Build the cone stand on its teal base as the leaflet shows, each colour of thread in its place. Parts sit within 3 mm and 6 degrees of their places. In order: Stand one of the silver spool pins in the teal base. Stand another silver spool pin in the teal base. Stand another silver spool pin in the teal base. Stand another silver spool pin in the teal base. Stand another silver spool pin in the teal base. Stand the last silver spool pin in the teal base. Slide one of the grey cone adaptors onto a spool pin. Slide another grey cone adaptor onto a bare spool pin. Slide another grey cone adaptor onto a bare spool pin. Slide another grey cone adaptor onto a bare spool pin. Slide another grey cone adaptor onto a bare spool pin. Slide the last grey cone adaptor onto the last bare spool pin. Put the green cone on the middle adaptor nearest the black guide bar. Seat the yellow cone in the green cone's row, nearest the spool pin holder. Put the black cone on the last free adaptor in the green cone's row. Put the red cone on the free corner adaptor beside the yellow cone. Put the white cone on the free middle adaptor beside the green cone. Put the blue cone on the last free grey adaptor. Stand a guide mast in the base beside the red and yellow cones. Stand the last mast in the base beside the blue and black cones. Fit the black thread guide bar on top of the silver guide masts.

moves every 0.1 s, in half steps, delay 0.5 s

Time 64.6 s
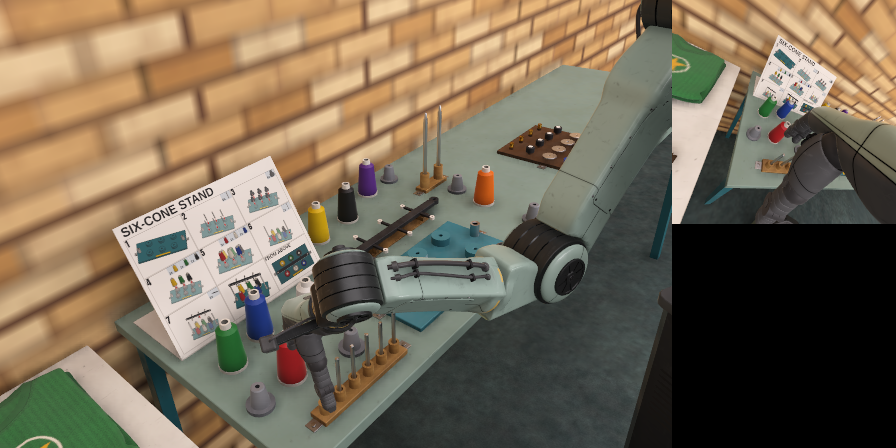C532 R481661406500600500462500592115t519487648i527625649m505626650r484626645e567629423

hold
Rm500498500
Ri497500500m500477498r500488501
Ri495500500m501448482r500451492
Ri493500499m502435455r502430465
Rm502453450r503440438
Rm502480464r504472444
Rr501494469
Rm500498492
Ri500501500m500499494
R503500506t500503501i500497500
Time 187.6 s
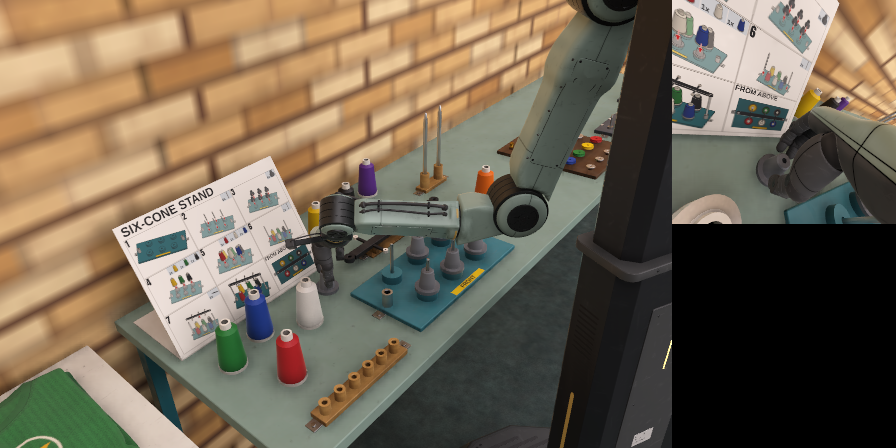C532 R481704524500600503483497598037t520528649i531585650m508585649r487549580e577646492

Rt500504500i500495500m500495500
Rm500494500
Rt500504500i500495500m500495500
Rt500504500i500495500m500494500
Rt500499500i500499500m500494500
Rm500498500
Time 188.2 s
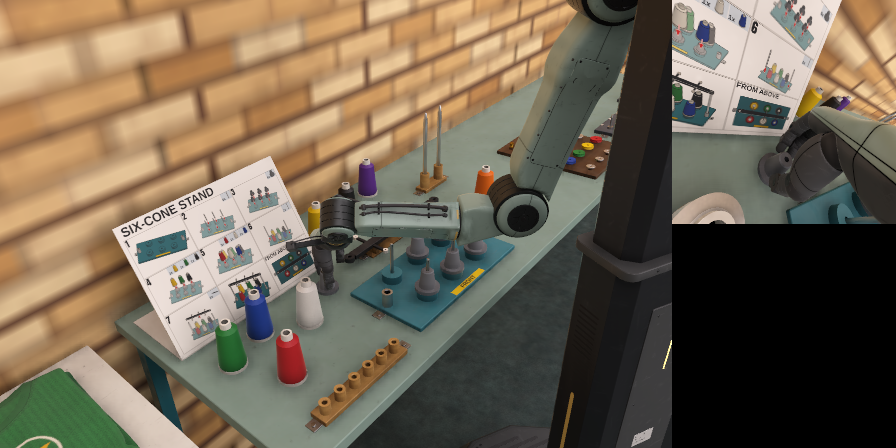C532 R481705524500600503483497598034t519530649i531582650m508583650r487549580e577646492

Rt500506499i499497499m500499499r500500499
Rt501512498i499494499m500498498r500500496
Rt500508498i500496499m500499499
R500498500t501507499i500495499m500497499r500500496
R499490501t501508498r500500497
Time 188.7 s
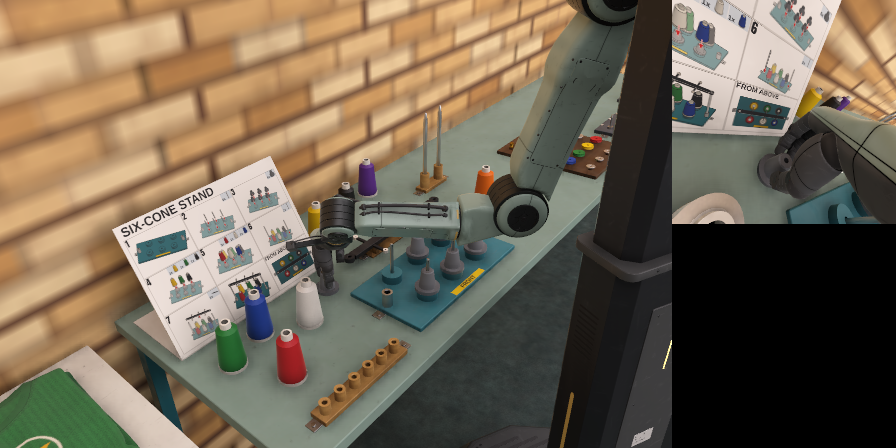C532 R481705524500600503483497598025t519532649i531577650m508575651r487549580e577646492

R500480500t501509498m500496498r500500497
R506466497t501511497i499494498m500495498r500500497
R516454493i499493498r500501497
R532444484r500501497
R551440480t501512497m500495498r500501497
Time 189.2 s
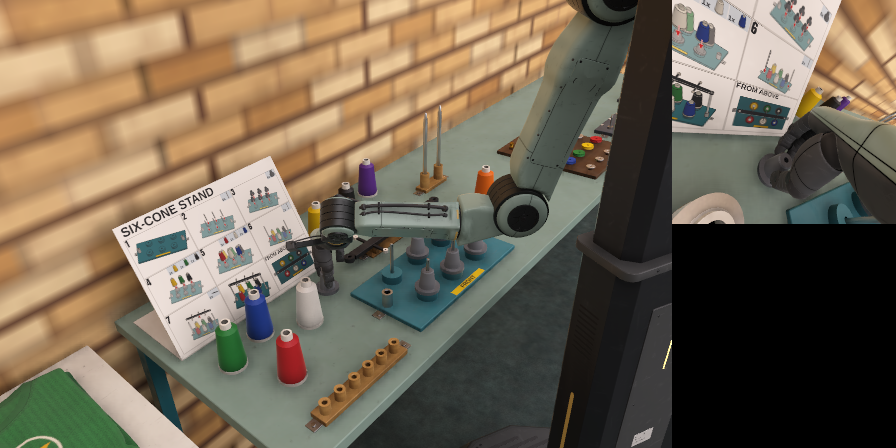C532 R481705524500600503483497598023t519533649i531577650m508576650r487549575e577646492

R568438480t501513497i498492498m500494498r500501497
R578440484t501514497
R583442496r500502498
R583444507
R578450518
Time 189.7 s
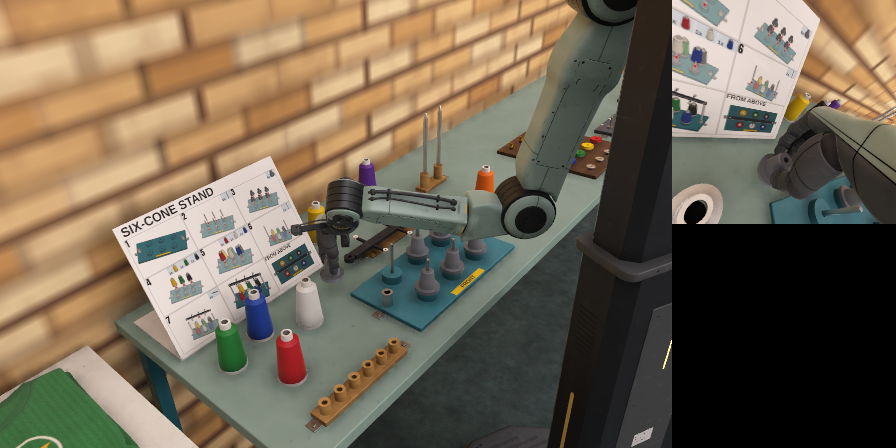C532 R486693522499600503483497598023t519534648i532576650m508575650r487550570e580647492

R571458525
R557478528
R542500525
R524514516
R508516506500502500500
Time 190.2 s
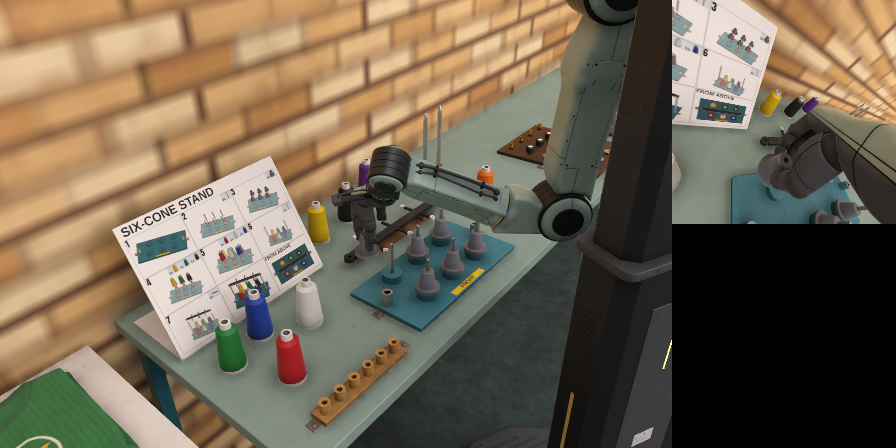C532 R508677521499600503483497598022t519534649i531576650m508575650r487552567e597650492

R500512500
hold
hold
hold
R500500503499500501500
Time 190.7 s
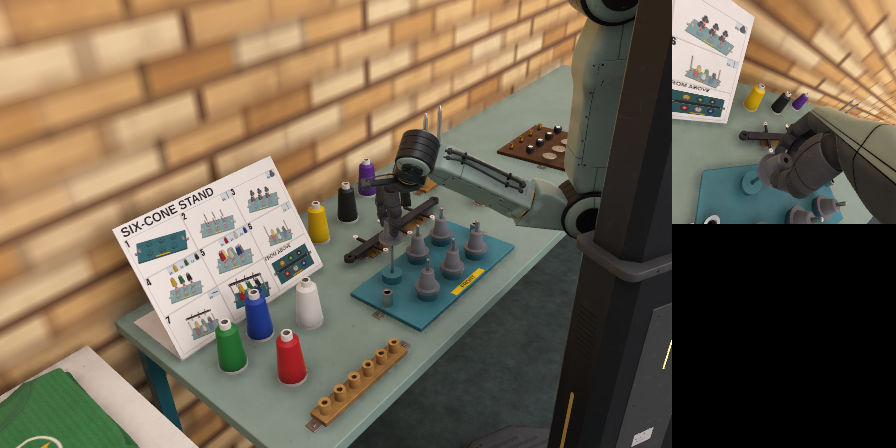C532 R520674526499600503483497598022t519534649i531576650m508575650r487552567e609650492

R500502503499500504500
R501504501499500504500
R500504500
R500508500
R500514500
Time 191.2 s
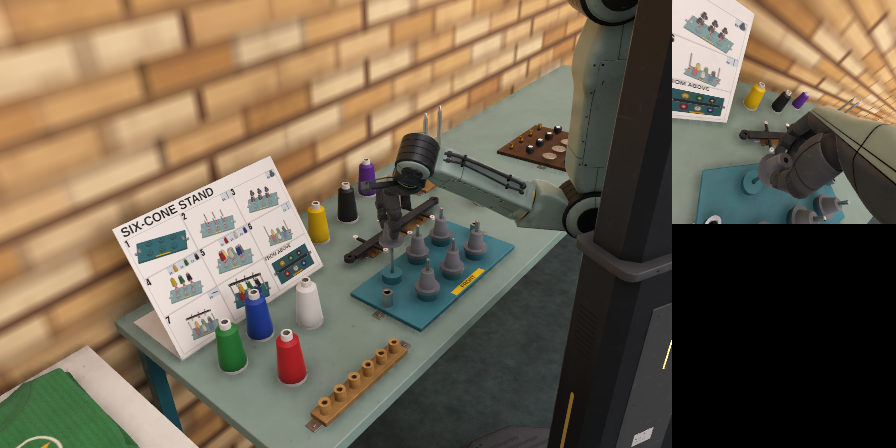C532 R519675526499600503483497599022t519534649i531576650m508575650r487552567e609650492

R500520500
R500526500
R500538500
R501546499
R501550499
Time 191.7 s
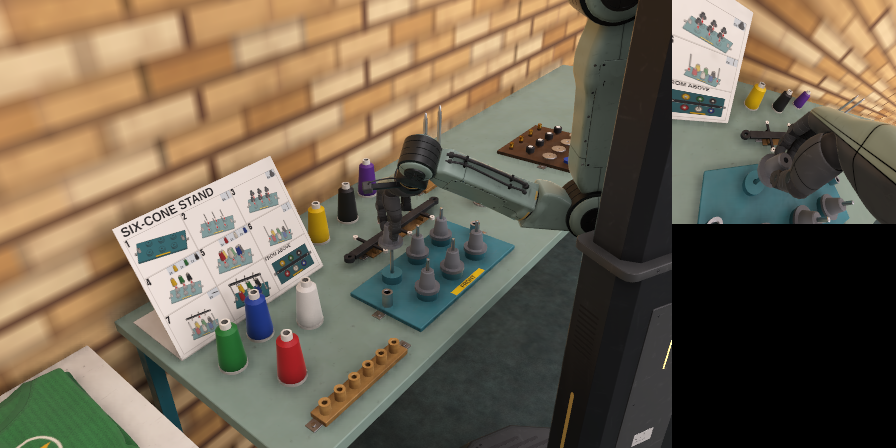C532 R519678527497600502484498599022t519534649i531576650m508575650r487552567e612650492

R500548500
R500542500
R500534500
R500524500
R500514500
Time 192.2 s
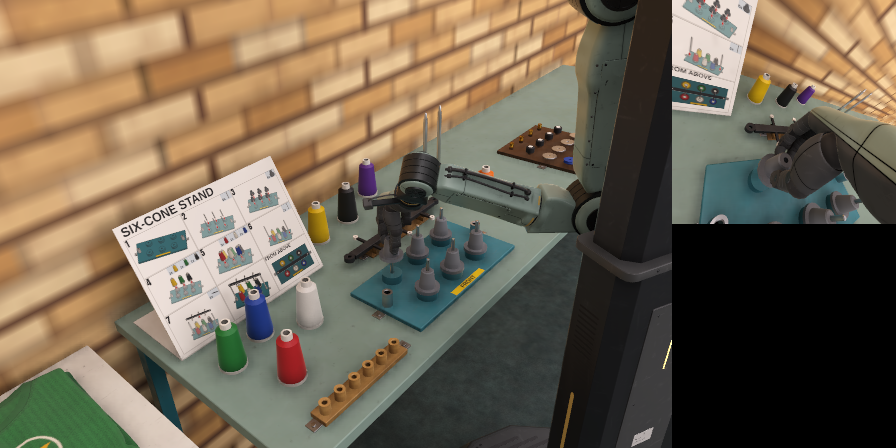C532 R519687527497600502484498599022t519534649i531576650m508575650r487552567e614649492

R500506500
R500504500
hold
hold
R500502500t501507498i500496499m500497499
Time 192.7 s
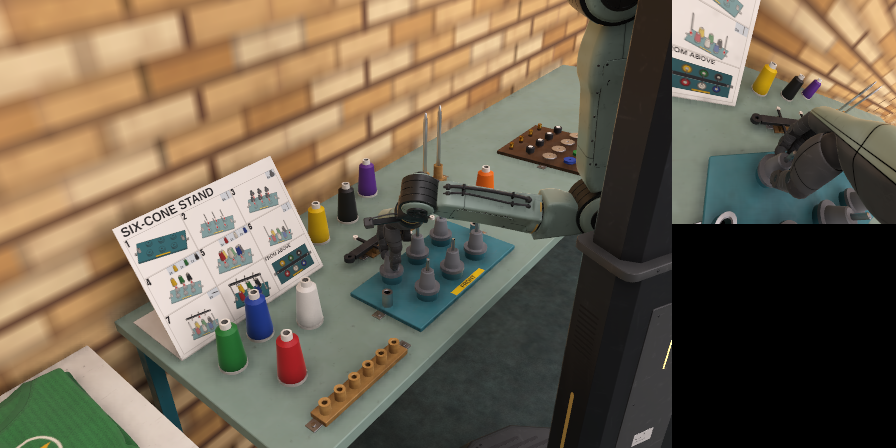C532 R519697527497600502483498599022t519534649i531576650m508575650r487552567e616649491

R500500500t501500500i500499500m500499500
R500498500t500499500i500501500m500501500
R500496500
R500492500t500499500i500501500m500501500
R500484500i500501500m500502500
R500468500t500495500i500506500m500506500r500500501
R496454499500498500500t500493500i500509500m500509500r500498505
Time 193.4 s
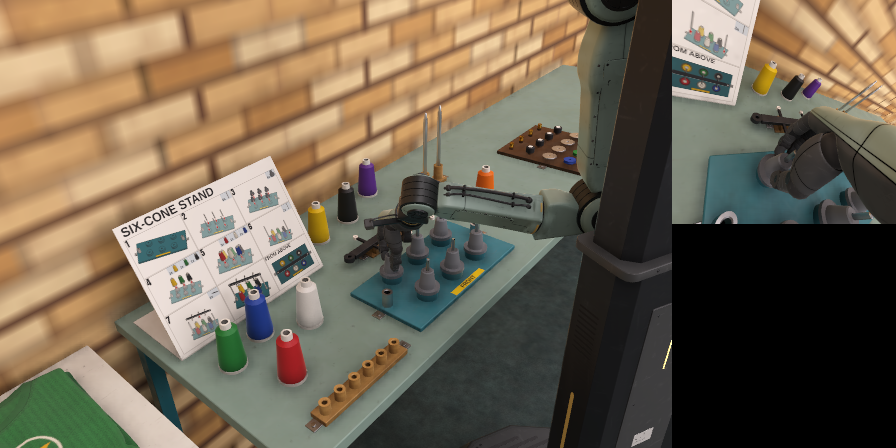C532 R519697527497600502484498599023t519533649i531576650m508576650r487552567e616649491

R479448484500494500500t500491500i500511500m500511500r500498506
R456450468500490500500t500490500i500510500m500511500r500499506
R433466453501486499500t500489500i500510500m500511500r500499507
R419484445500484497500t500493500r500499506
R415492441499486499500r500499505
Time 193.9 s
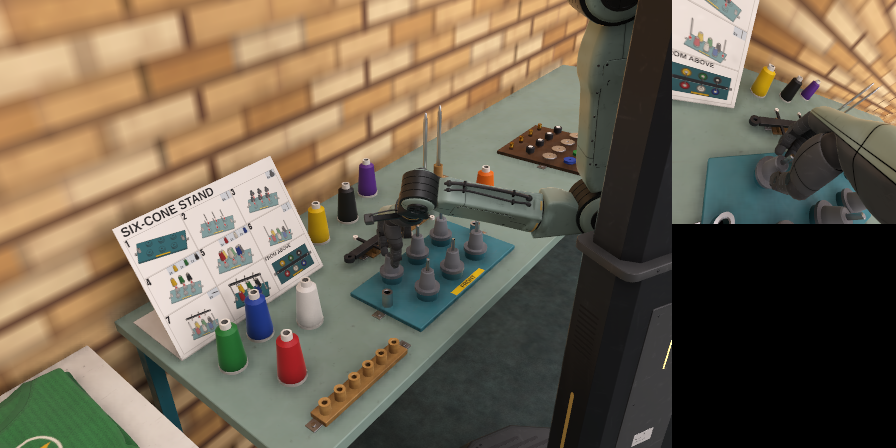C532 R519693527497600502484498599029t519531649i531579650m508579650r487552567e616649491

R416494439500486500500r500499502
R416494439500484500500
R418492441499484501500
R418492441499486501500
R415494441500486500500
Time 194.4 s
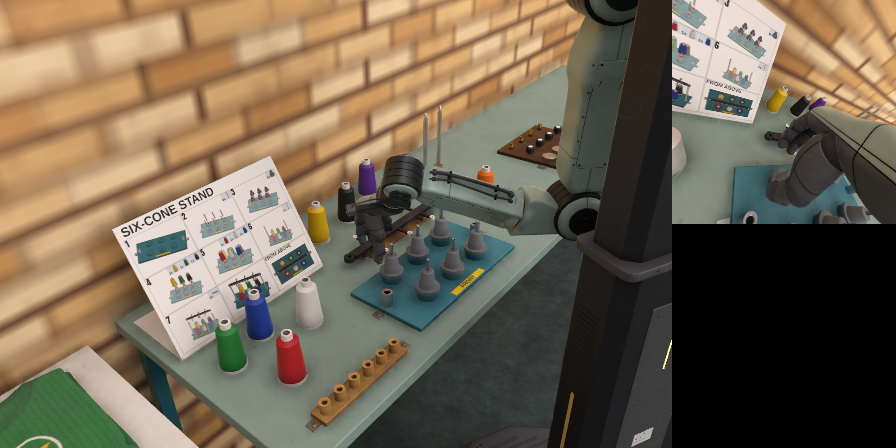C532 R506683517497600502474497596060t519516649i531595650m508595650r487549577e602650492

R415494441500484500500
R416494439499484501500
R418494441499484501500
R418494441500484500500
R416494442500486500500
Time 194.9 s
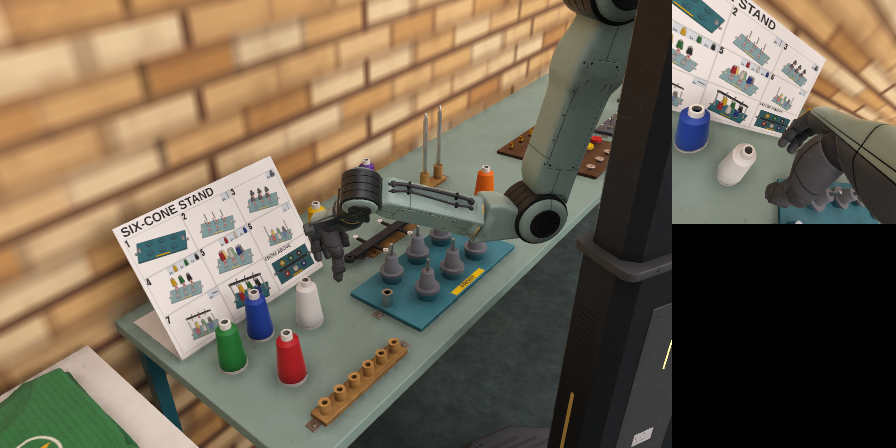C532 R483681500498600502461497592062t519515649i531596650m508597650r487548579e582647488

R418492441499486501500
R421492444499486501500
R428494448499486501500
R441496458499488501500
R455496469499492501500
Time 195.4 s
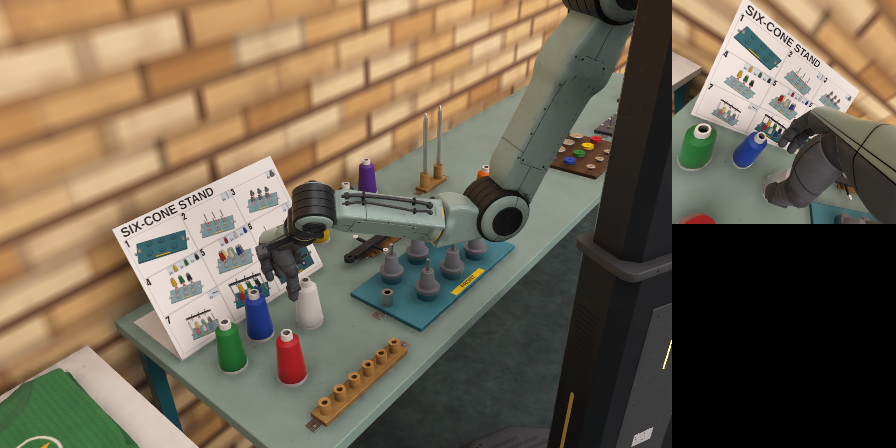C532 R459679484498600503447497585062t519515649i531596650m508597650r487548579e562640481

R469498480
R482498487
R492498494
hold
R500502500
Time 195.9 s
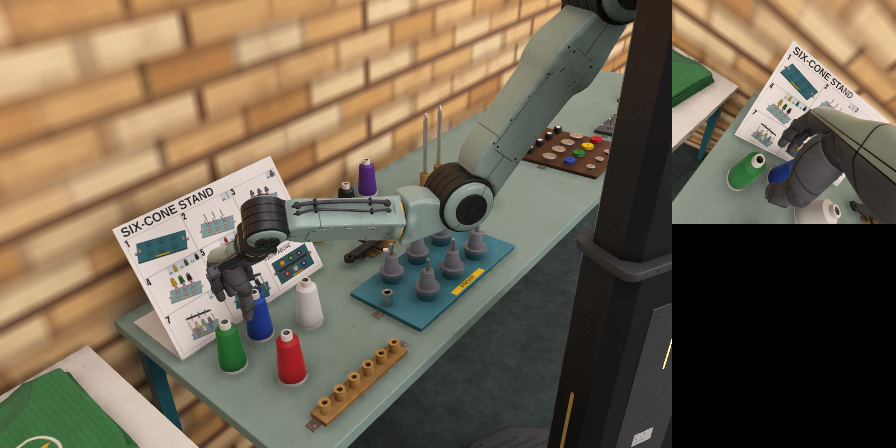C532 R439678469499600503437497578062t519515649i531596650m508597650r487548579e544628473

hold
R500500500
hold
hold
R501512501t500504500i500496500m500496500
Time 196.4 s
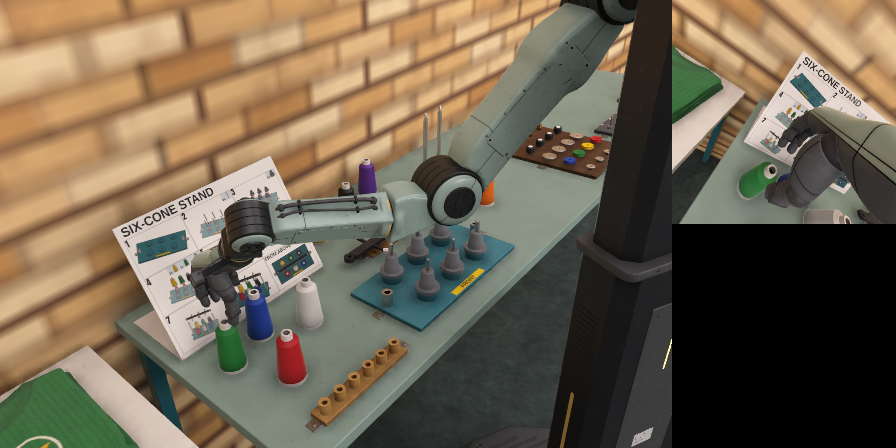C532 R434677465498600502436497577062t519515649i531596650m508597650r487548579e539624471

R501528501t501503500i499498500m500498500
R501544501t501508499i499496499m500496499r500500498
R500550500t500502500m500498500r500500501
R500550500t500502500i500497500m500498500r500500501
R500542500t500499500i501500500
R500530500
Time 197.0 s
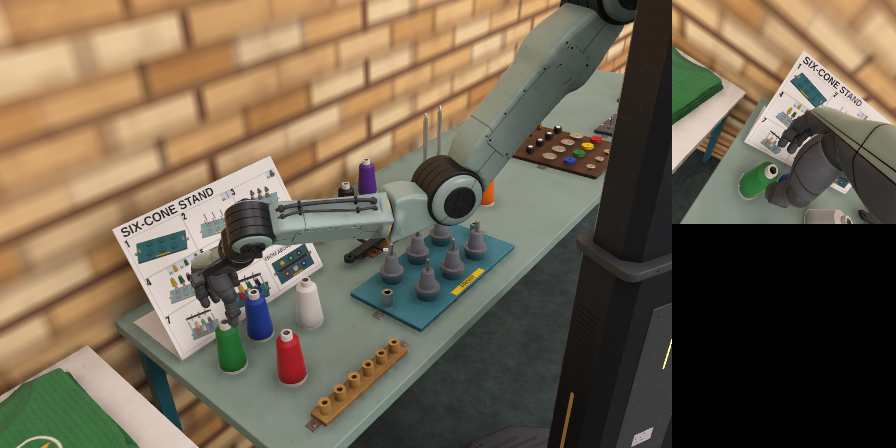C532 R434678465498600502436497577060t519516649i531596650m508596650r487548579e539624471

R500520500i500501500
hold
R500502500
hold
hold
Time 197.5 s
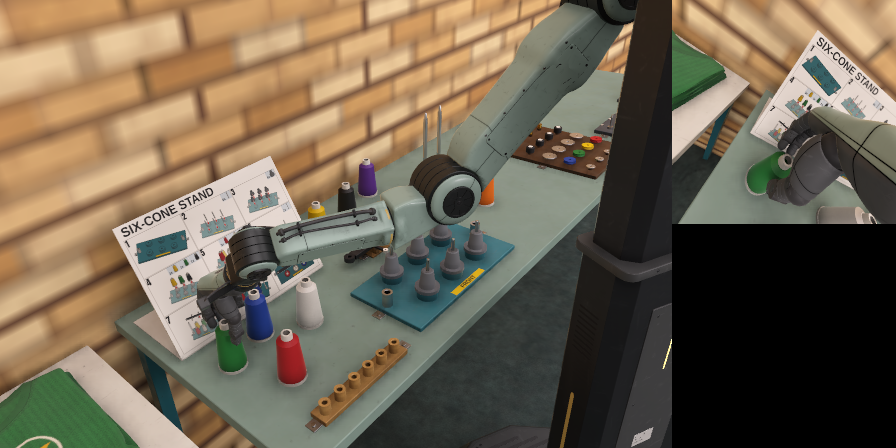C532 R434691466498600502436497577051t520521649i531591650m508592650r487548580e539624471

Rt500502500i500498500m500498500
Rt500505500i500495500m500495500
Ri500495500m500495500
Rt500504500i500495500m500495500
Rt500504500i500495500m500495500
Rt500499500i500495500m500495500
Rt500499500i500499500m500499500
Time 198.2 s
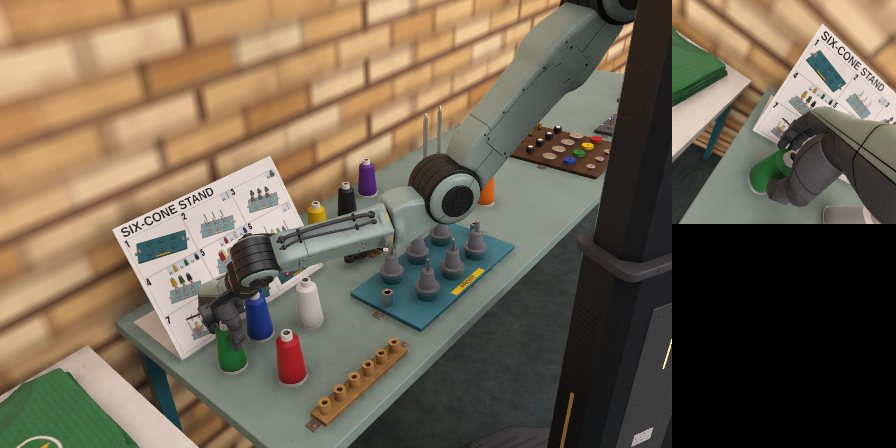C532 R434694466498600502436497577052t520521648i531592650m508591650r487548580e538623470

Rt500506499i500498499m500498499r500500499
Rt501514498i499497499m500496498r500500496
Rt501517497i499494499m500494498
R500498500t501515497r500500496
R500490500t501515497i499492499m500492498r500500497
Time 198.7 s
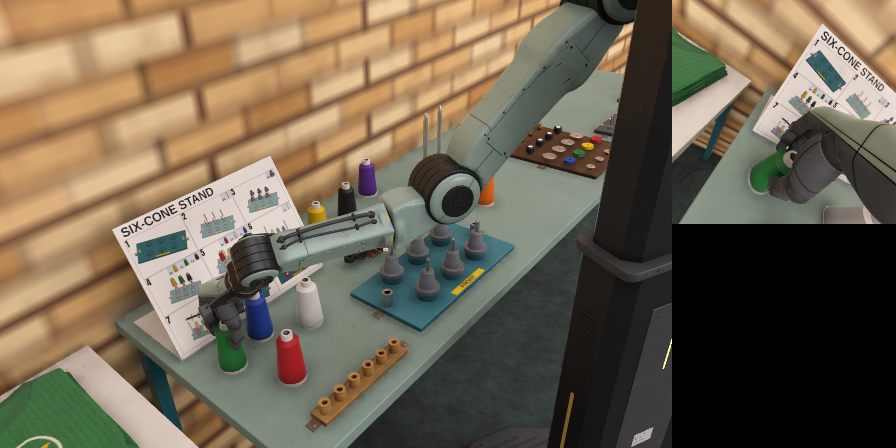C532 R434694466498600502436497577041t520524649i531584650m508584650r487548580e538623471

R500478500r500500497
R500460500r500500497
R503444500r500501497
R507426504500504500500
R513416510500508500500t500515497r500501497
R528414523501512499500
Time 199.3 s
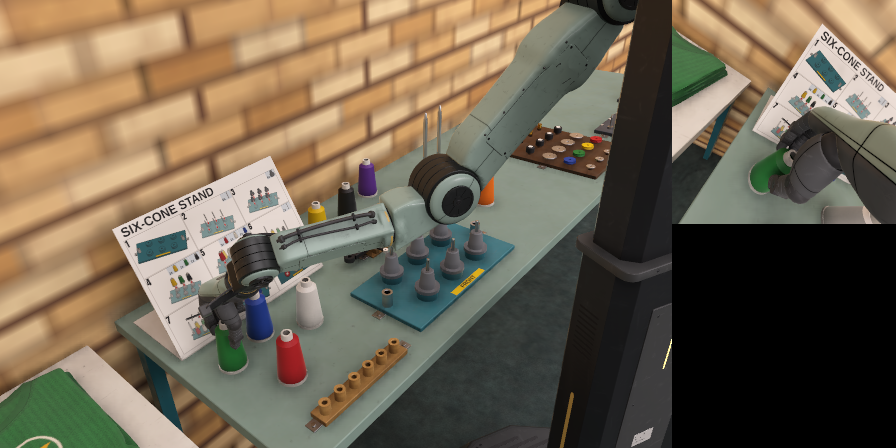C532 R434693465498600502436497577038t520527648i531584650m508584650r487548575e539624471

R548422537501514499500
R565440551500514500500r500501498
R576458562501514499500
R584474566500516497500
R584486566500516497500r500501499
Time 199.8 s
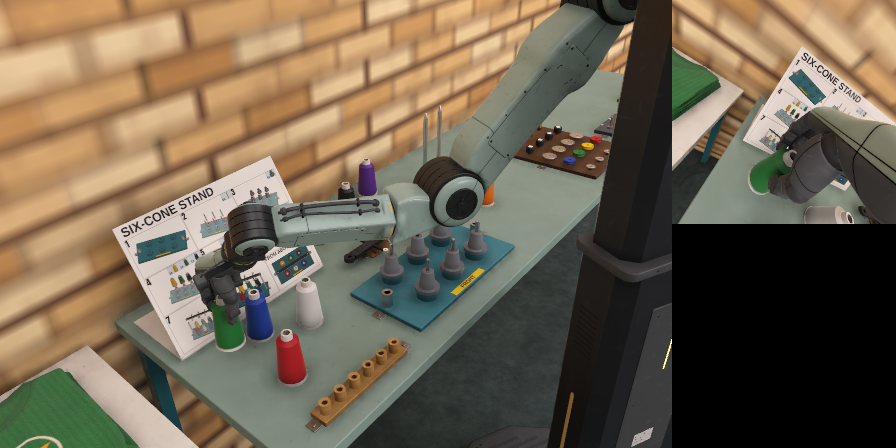C532 R435677466497600502438497579038t520527648i530584650m508584650r487549571e541625471

R584494566501514499500
R584496566501514499500
R585496568501516499500
R586496569500516497500
R585496568501516496500
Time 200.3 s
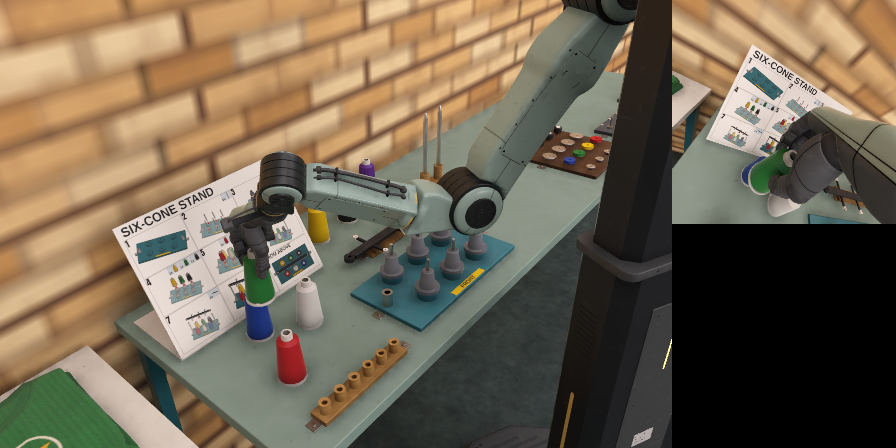C532 R453662480497600502449497586038t520527648i530584650m508584650r487551568e552634477

R585496568503514497500
R585496568501514499500
R586496566501516499500
R586496566501516499500
R585496568501516499500
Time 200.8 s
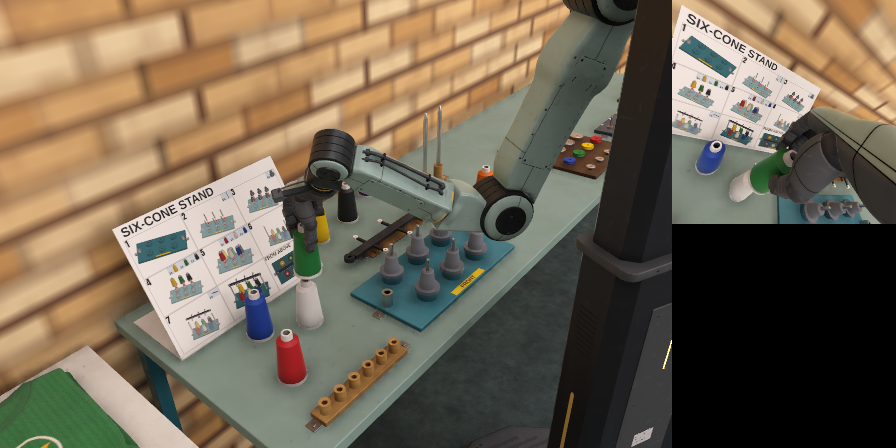C532 R476660498498600502461497592038t520527648i530584650m508584650r487551567e568643485

R584496566501516499500
R584496566500514497500
R584496566501514499500
R585498565501514499500
R582500562501514499500
